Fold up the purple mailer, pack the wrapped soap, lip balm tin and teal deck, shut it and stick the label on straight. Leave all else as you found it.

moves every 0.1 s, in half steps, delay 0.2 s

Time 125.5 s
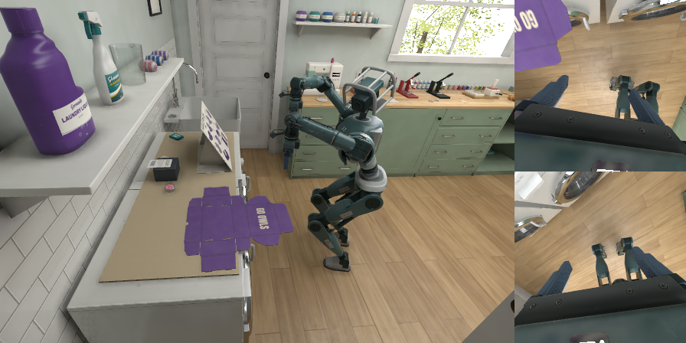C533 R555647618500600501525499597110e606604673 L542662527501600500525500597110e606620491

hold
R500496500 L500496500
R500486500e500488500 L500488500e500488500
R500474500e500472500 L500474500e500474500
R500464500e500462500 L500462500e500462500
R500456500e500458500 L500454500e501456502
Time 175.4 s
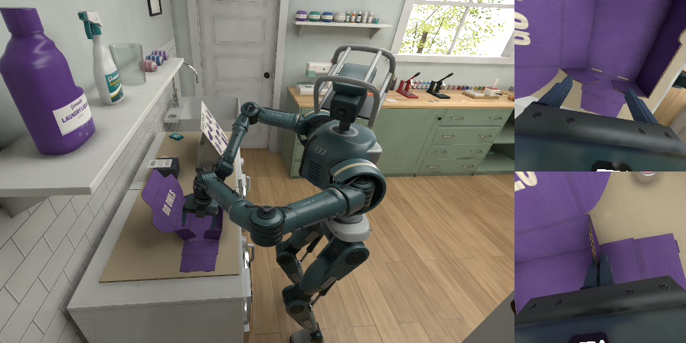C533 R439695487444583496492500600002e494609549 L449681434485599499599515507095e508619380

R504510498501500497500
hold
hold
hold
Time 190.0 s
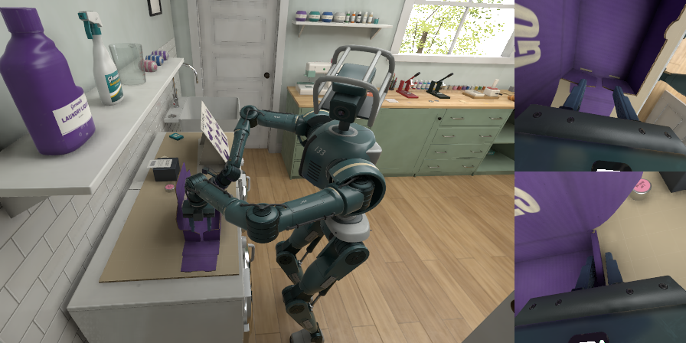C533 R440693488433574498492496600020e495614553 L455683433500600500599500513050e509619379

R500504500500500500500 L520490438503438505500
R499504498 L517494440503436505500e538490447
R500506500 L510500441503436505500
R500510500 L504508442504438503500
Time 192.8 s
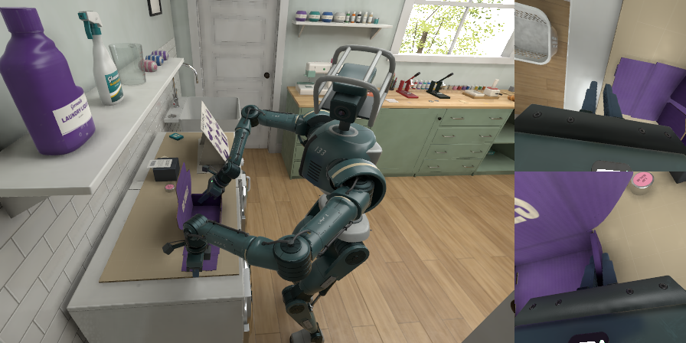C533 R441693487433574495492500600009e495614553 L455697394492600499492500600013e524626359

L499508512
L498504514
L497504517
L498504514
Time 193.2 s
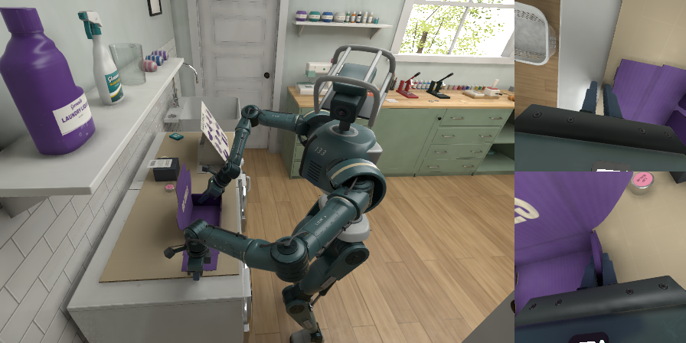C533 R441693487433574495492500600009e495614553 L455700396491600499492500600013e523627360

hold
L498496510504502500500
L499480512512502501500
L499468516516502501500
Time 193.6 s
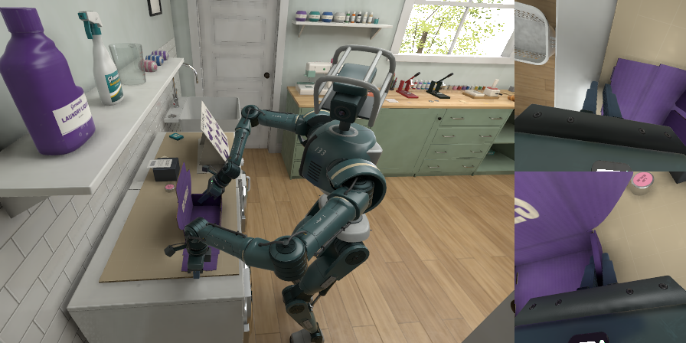C533 R441693487433574495492499600009e495614553 L455700397491600499492500600012e523627361

L497466521519502502500
L497468526521500501500
L497472529521500501500
L497476533521502503500
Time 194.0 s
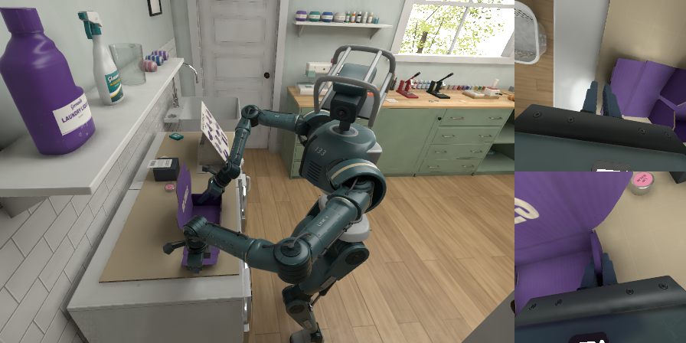C533 R441693488433574495492500600009e496614553 L455693399491599511492488599012e525626358

L498480535521502503500
L496492540521500501500
L496510549520500499500
L497524542518500500500
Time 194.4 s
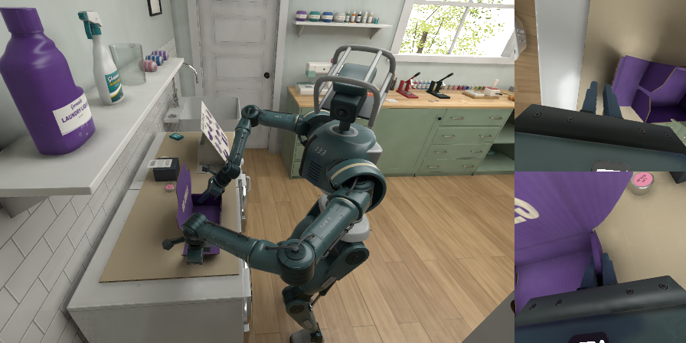C533 R441693488433574495492500600009e496614553 L454688406489596526493473596013e526627357

L497534524516500501500
L497540513512502501500
L499540507
L499526507501500502500
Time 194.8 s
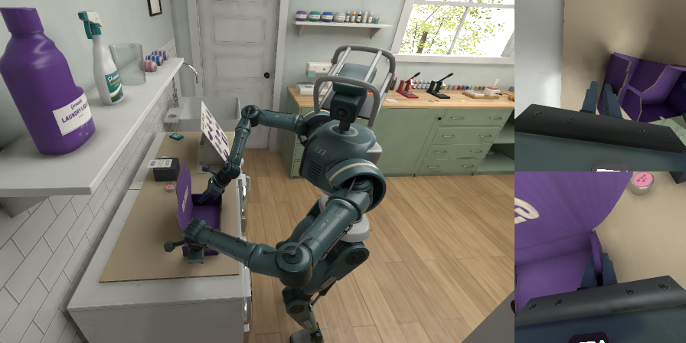C533 R441693488433574495492500600009e496614553 L454695411489592537493463592013e526632359

L498504510
L499486516502500499500
L498472523506500499500
L497468526512500501508
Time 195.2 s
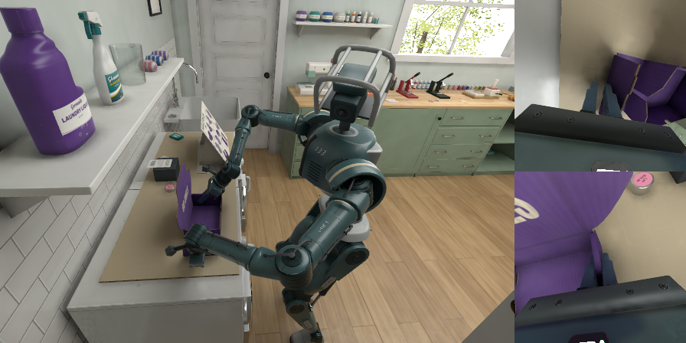C533 R441693488433574495492500600009e496614553 L454696413488592537493462592012e526633359

L497470526512502501500e498492496
L497474529514502502515e496494497
L497478533518500500500
L497482538518500500512
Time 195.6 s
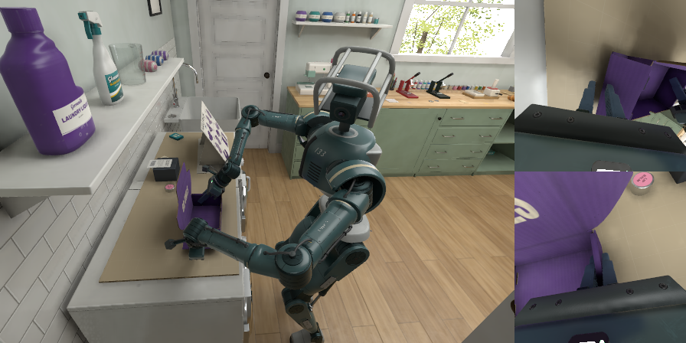C533 R441693488433574495492500600009e496615554 L453689418488588545494454589028e526631358

L497486542516500501500
L496490549512500501500
L497494551507500501500
L496500549500500500500
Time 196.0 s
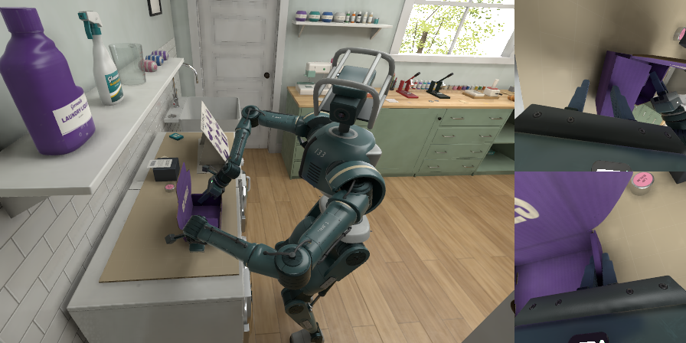C533 R441693488433574495492500600009e496615554 L453685426487582556494443582040e525633360

L497502547492500497500
L498502532490500498497
hold
hold
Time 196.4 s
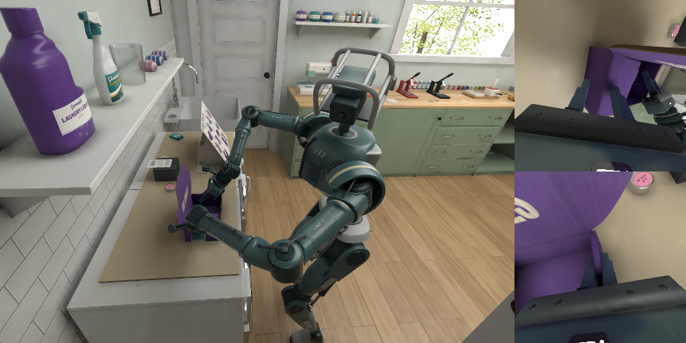C533 R441693488433574495492500600009e496615554 L452684435487584553494446584037e521632364

L498504501
hold
hold
hold
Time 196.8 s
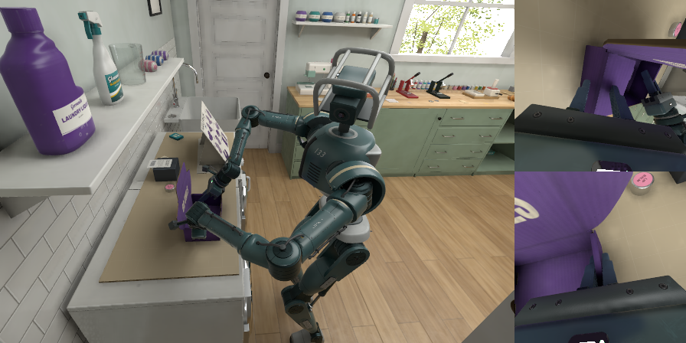C533 R441693488433574495492500600009e496615554 L452684436487584553494446584037e520632364

L496508500485496505500
L492512502472492512497
L489512501472492516500
L488514499472492516500e486474512
L487514497472490519500
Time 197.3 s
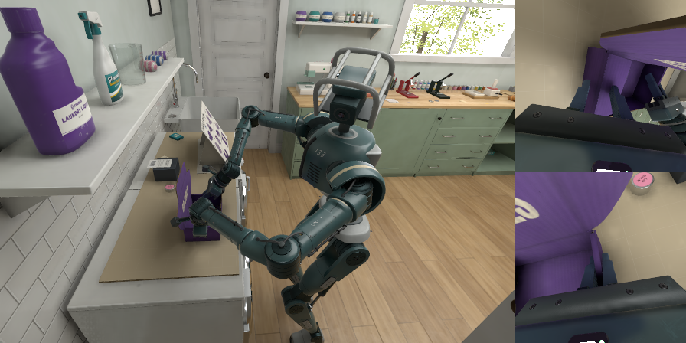C533 R441693488433574495492500600009e496615554 L451685437480589542494456590035e519629365

L489512496472492521500
L490512494474494520500
L488512495475494522497
L487516491472494521500
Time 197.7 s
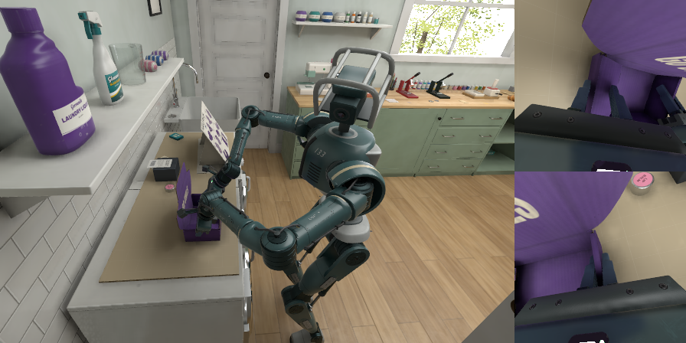C533 R441693488433574495492500600009e496615554 L450687436465591522494475597035e516625368

L487520488472496521505
L484526486470496520500
L482528482470496520505
L483524484471498522500
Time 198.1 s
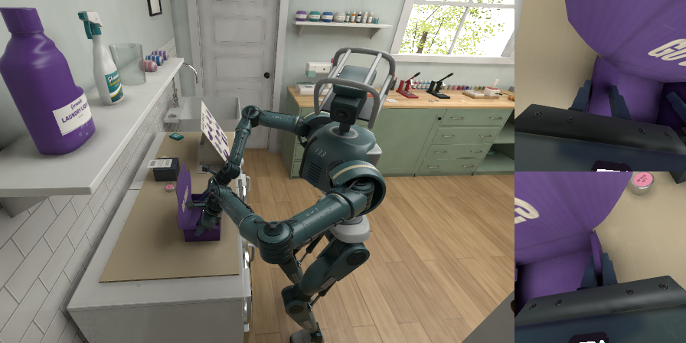C533 R441693488433574495492500600009e496615553 L448687437450586505495491599032e513625372

L487516488473500523500
L488518486472500521500e488508524
L487520484473500518500e488506524
L491516487483498511500
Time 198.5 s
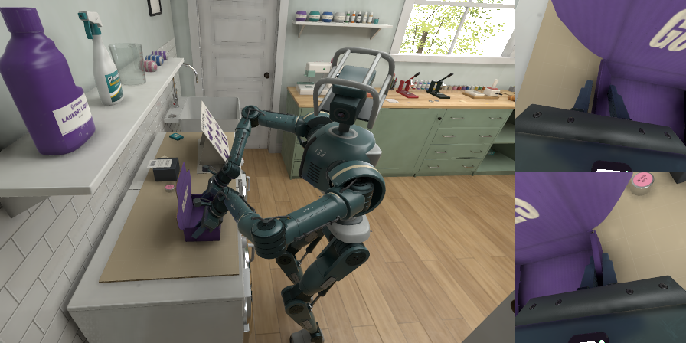C533 R441693488433574495492500600009e496615553 L446691435436576488494511599029e510627377

L495510489493498504490
L496508488
L498506487496498497487
hold
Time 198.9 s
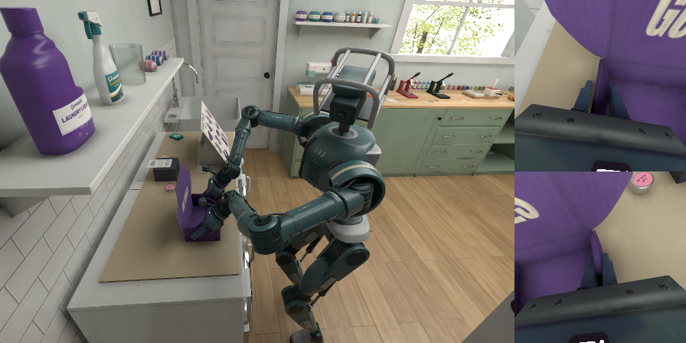C533 R441693487433574495492500600009e496615553 L445692435430569483494519598024e509628379

L497506490
hold
hold
hold
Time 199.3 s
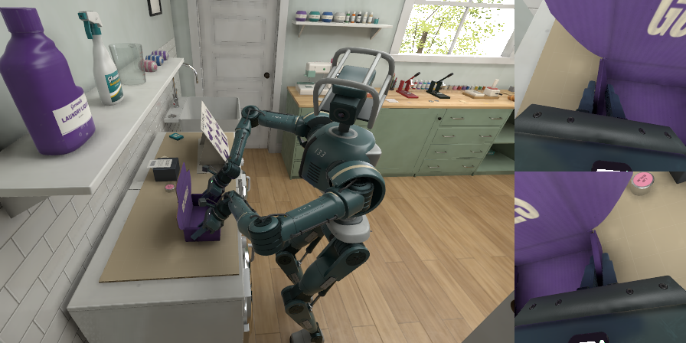C533 R441693487433574495492500600009e496615553 L445693434430569483495518598019e510628379

hold
L496502493496496500510
L496500493496496500509
L495502491
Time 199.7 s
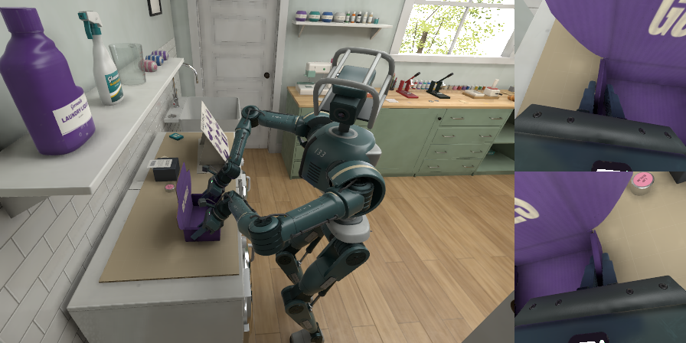C533 R441693487433574495492500600009e496615554 L445693434430570483495519598018e510628379

L497506495
hold
hold
hold
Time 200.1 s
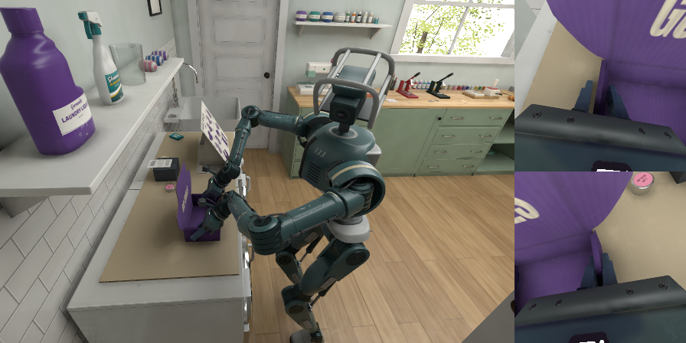C533 R441693487433574495492500600009e496615554 L444693434430569481494520598028e509628379

L500504496499500498485
hold
L499504494
hold
hold
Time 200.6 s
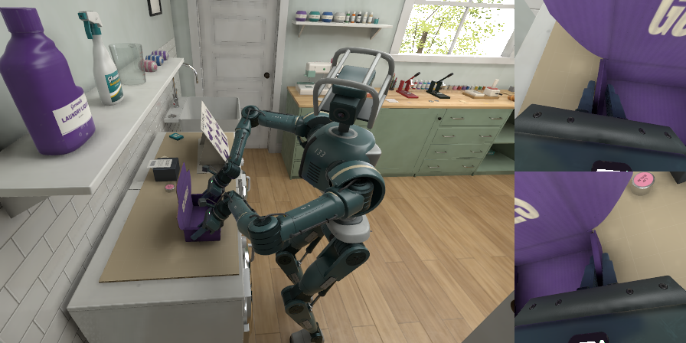C533 R441693487433574495492500600009e496615554 L444693434430569482494519598019e510628379

hold
hold
hold
L498508496496496500508
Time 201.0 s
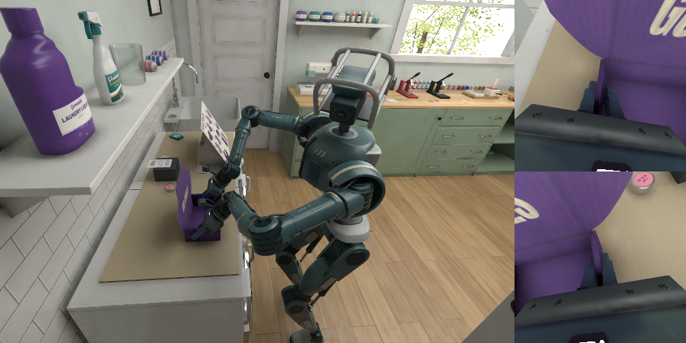C533 R441693487433574495492500600009e496615554 L444693434430570483495519598018e510628379

L497512499
L497518499
L497526499
L497532499499500498508
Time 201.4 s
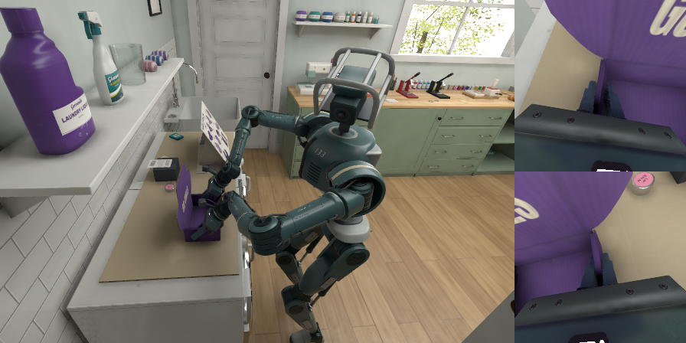C533 R441693487433574495492500600009e496615553 L444693434430569481493520598019e510628379

L498538501
L498542501
L496546502498502501508
hold
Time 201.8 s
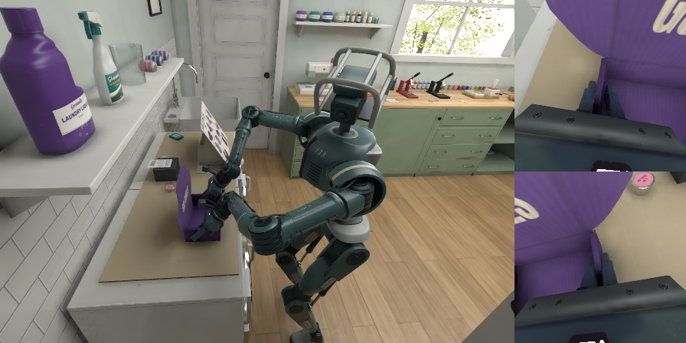C533 R441693487433574495492500600009e496615553 L445694434431570480492520598020e509629380

L496544500499502503510
L496542500497502504505
hold
L495538498
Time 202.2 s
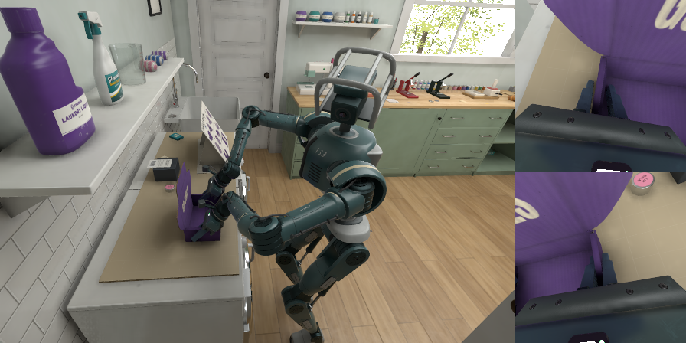C533 R441693487433574495492500600009e496615553 L445695434432571482494519598031e509629380

L495538498499498507500
hold
hold
L495510496497498508504e499502503
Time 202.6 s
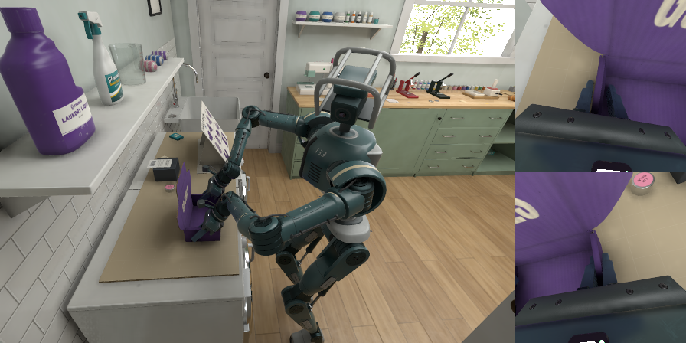C533 R441693487433574495492500600009e496615553 L445695434433572482495519598025e510629379

L496488493e499488498
L495486494e501496497
L495496494497498508497e500502500
hold
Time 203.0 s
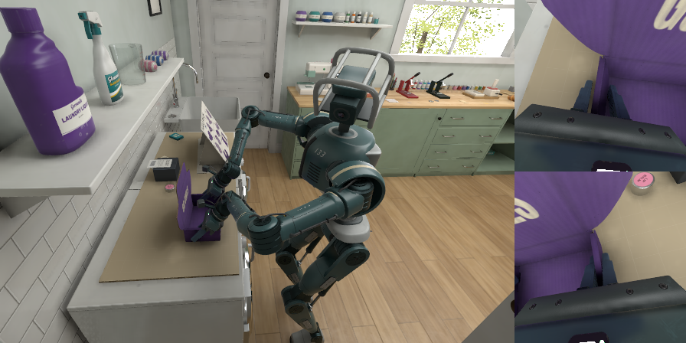C533 R441693487433574495492500600009e496615554 L445693434432571482494520598030e509627379

hold
hold
L499502498500500500500
hold
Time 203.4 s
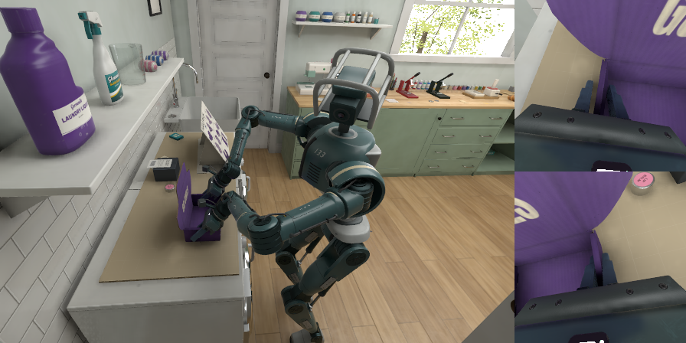C533 R441693487433574495492500600009e496615554 L444693433431569481493520598027e509627379

L499502498500500500486
hold
hold
hold
L498502496
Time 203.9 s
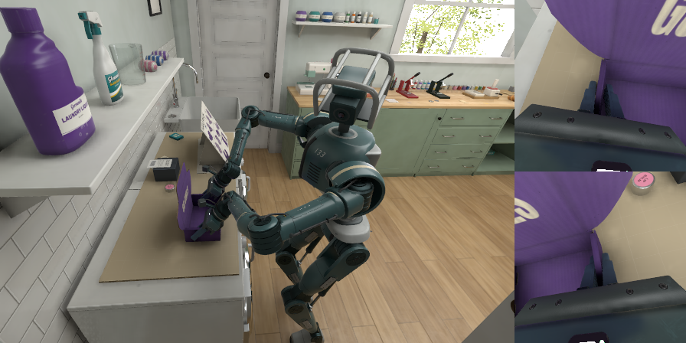C533 R441693487433574495492500600009e496615554 L445693434431570481494520598016e509627379

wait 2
L496506497497498499508
L497510499
L497516499
L497524499
L497532499
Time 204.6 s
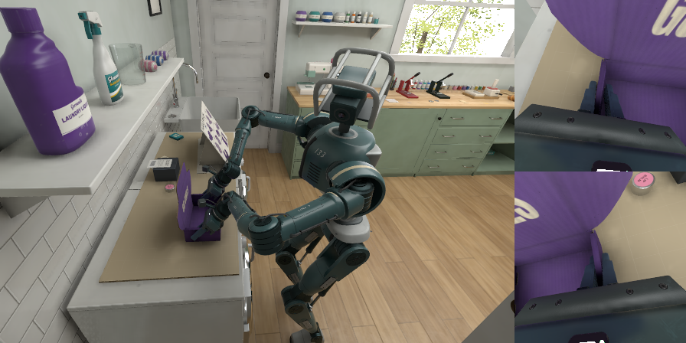C533 R441693487433574495492500600009e496615554 L444693433431569481493520598017e509628379

L497536499497500499500
L497542499497500499508
L497546499
hold
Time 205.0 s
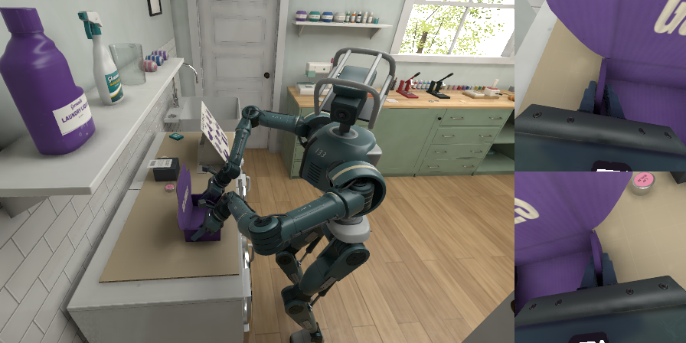C533 R441693487433574495492500600009e496615553 L444694433431569481492520598018e509629380

L497540499496502502510
L496538500497502504506
L496534500
hold
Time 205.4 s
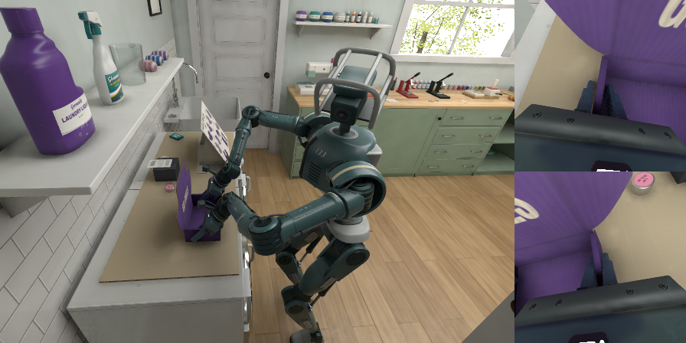C533 R441693487433574495492500600009e496615553 L445695434432571481494520598029e509629380

hold
hold
R501512502499500498515 L495516498497500508503
R501510502499500498523 L497500499499500507507
R495498503499500503500 L498486501509498504500
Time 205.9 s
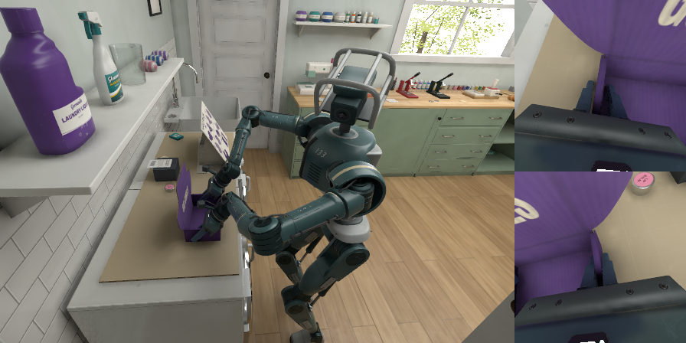C533 R441693487433574495492500600010e496615554 L445695434433572482494520598025e509629379

R496480502499502503514 L500474504520498499511e510486479
R505470502504502489500 L506466504520496486500e508474480
R514464502509500473500 L516464501514496475500e504470487
R522458504508500467500 L522460500511498470500e504462487
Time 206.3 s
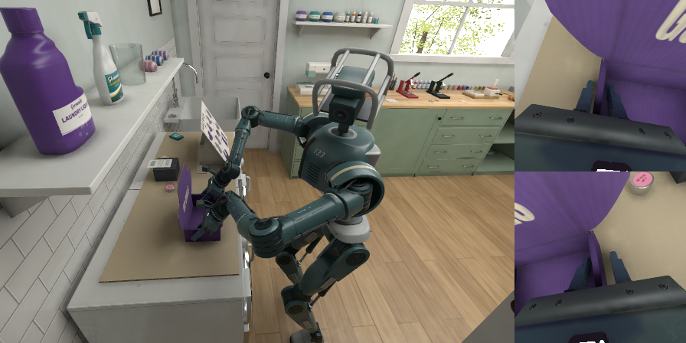C533 R441691488434575495493500600036e496612554 L445691434435575487493511599029e511626376

R530454507504500464500 L530454498512500467500e506464486
R539448514500500464500 L538448492511500465500
R540446518495500469500 L544446489511500468500
R527464513496500479500 L529462492506500481500
